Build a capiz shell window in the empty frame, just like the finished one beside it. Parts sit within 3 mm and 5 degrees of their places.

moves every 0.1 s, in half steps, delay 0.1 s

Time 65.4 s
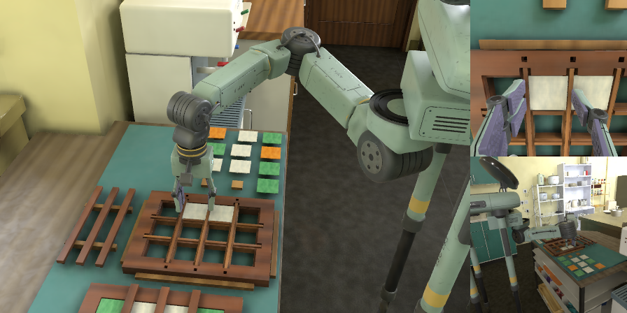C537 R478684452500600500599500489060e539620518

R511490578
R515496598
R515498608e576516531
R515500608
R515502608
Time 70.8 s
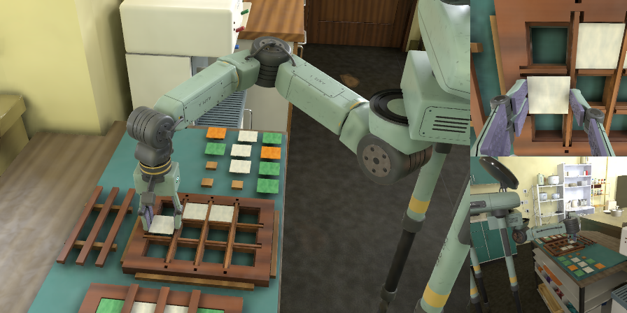C537 R461685437500600500599500489054e520621505

R502506500
hold
hold
R498500500
hold
hold
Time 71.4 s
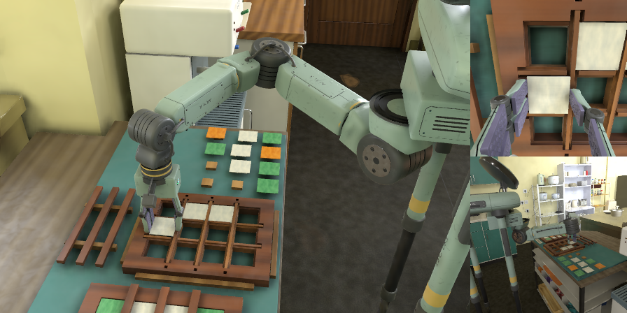C537 R461686437500600500599500489054e520622505

hold
R500502500500500500506
hold
hold
hold
hold
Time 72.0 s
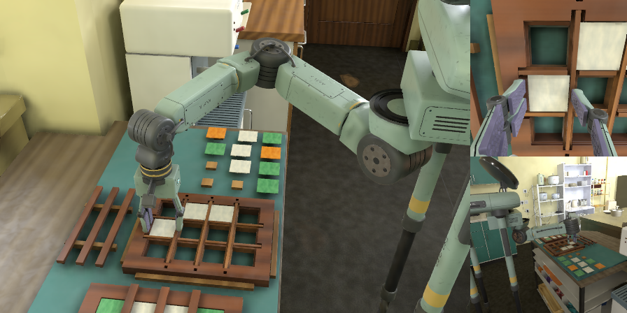C537 R461686437500600500599500489060e520622505

hold
R500496500
R500490502
R506484510
R516482522
R534486544
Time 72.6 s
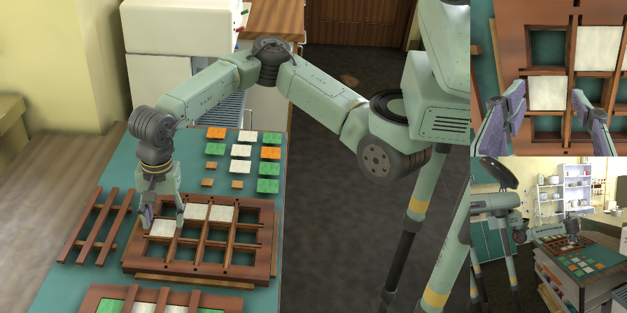C537 R462684438500600500599500489060e521621506

R547492562e562502549
R557496579e580504557
R563498589e593504559
R567500593e602506555
R565500591
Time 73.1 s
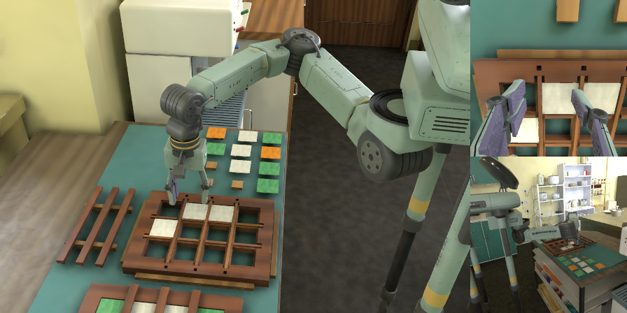C537 R476682458499600500599501489060e539621518

R565500591
R567500595
R565500591
R565502591
R561506585
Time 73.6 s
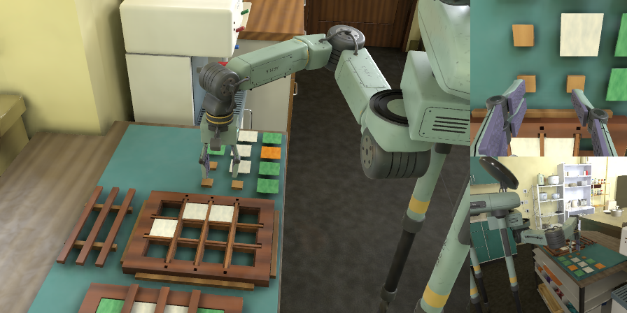C537 R493682482499600500599501489060e568623528

R553508574
R540512552
R522514530
R510512514
R502508506
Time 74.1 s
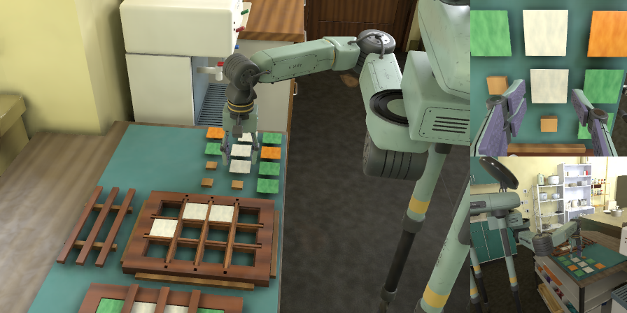C537 R504685496500600500599500489060e588626530

R500504500
hold
hold
hold
R500506500
R500514502
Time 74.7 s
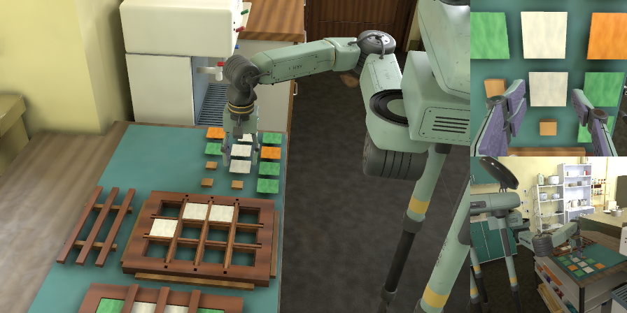C537 R504686497500600500599500489060e588627530

R500516502
R500516500
R500512500
R500508500
R500504500
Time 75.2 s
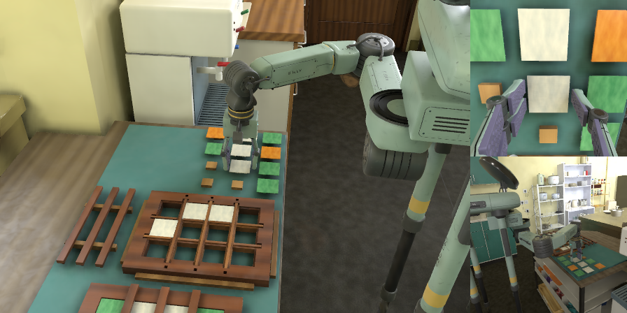C537 R504689497500600500599500489060e588628530

hold
hold
R500500500500500500492
hold
hold
hold
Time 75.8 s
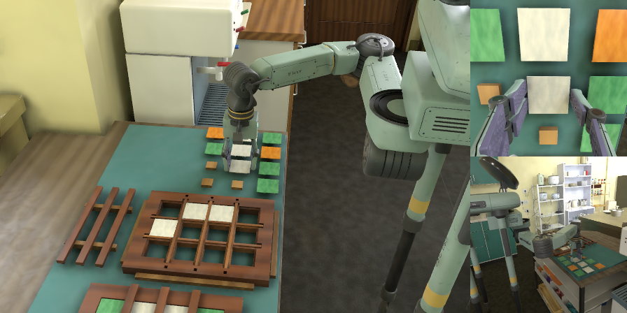C537 R504690497500600500599500489054e588629530

R500500500500500500497
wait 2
R500494500
R500486500
R500478500
R500472496
R500472484
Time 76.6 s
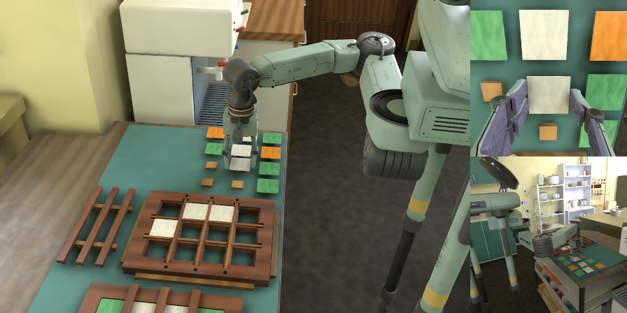C537 R504687497500600500599500489054e588627530

R500478466
R503488438
R503494414
R503498396
R505500392
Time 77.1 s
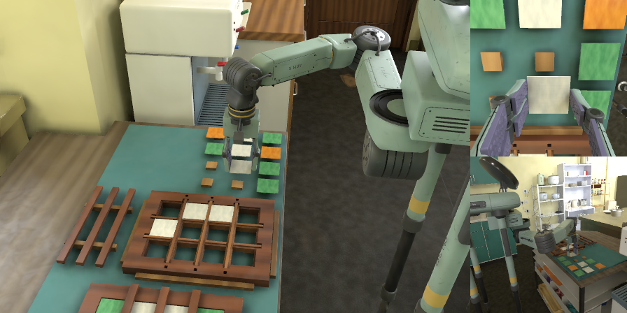C537 R505682482500600500599500489054e580622529

R505500388
R505500386
R505500388
R505500388
R503504392e394486463
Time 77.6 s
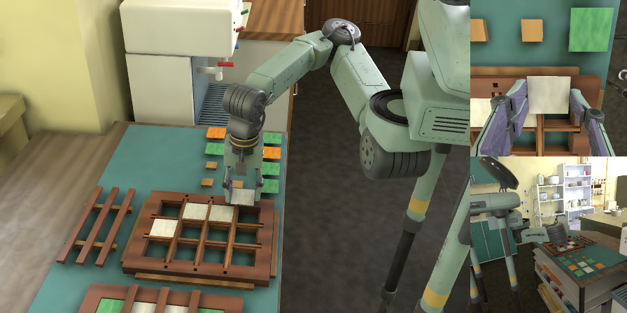C537 R506682455500600501599500489054e561618526

R503506402e402488459
R503508428e428494465
R502510454
R500508478
R500506492
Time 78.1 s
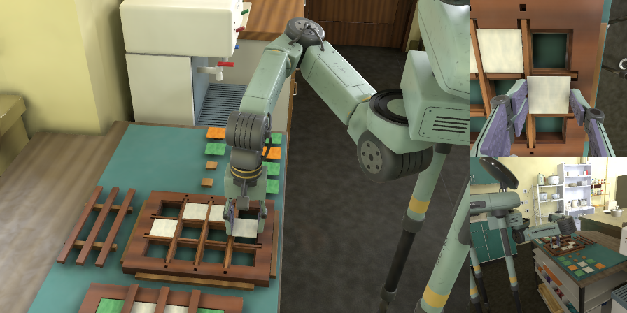C537 R507684432500600500599500489054e538614516

hold
hold
hold
R500502500
R500506500
R500506500
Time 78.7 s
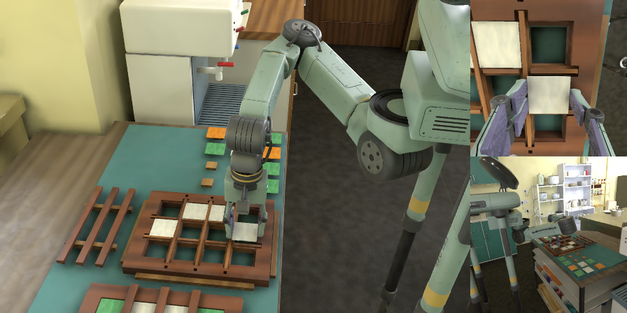C537 R507685432500600500599500489054e538615516

R500504500
hold
hold
hold
R500500500500500500506
hold
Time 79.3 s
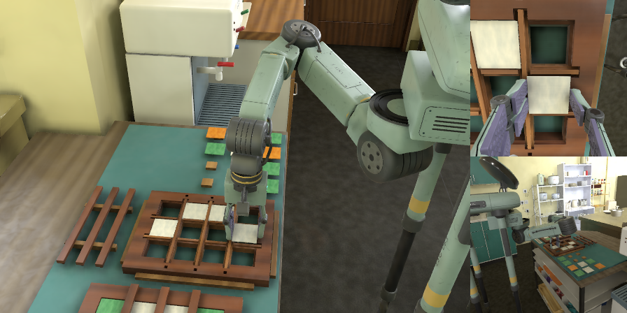C537 R507686432500600500599500489054e538615516

hold
hold
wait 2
R500496500
R500492502
R502488508
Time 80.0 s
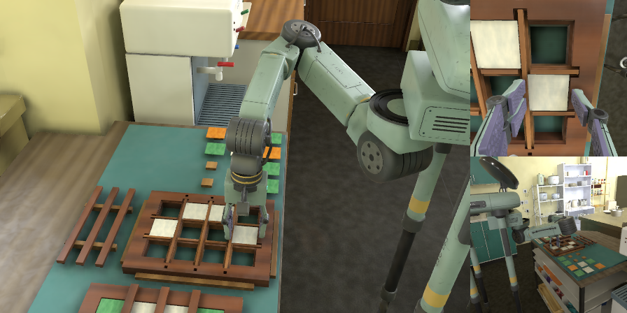C537 R507685432500600500599500489060e538615516

R506484520
R510486542
R515490564
R523494582
R527498596
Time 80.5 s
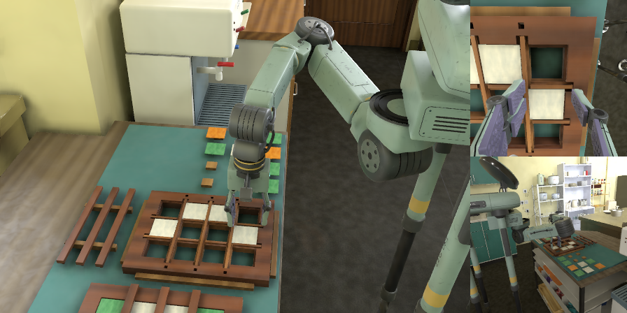C537 R509682440500600500599500489060e548615521

R527500600
R527500600
R527500602
R527500602
R527502604
